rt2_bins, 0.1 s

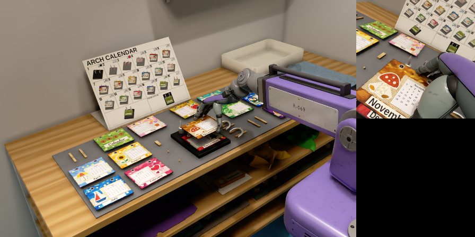R 640 -23 87, 1 37 -93, 100 7 4, 93, tips 17 -12 121, 21 100 120, 4 108 121, -13 106 118, -28 98 100. Base. Camera -208 730 785, 69 -51 -51, -62 -78 -6

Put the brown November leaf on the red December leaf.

0 128 128 123 128 128 128 21 128 128 128 128 128 128 128 128 128 128 128 128 128 128 128 128 128 128
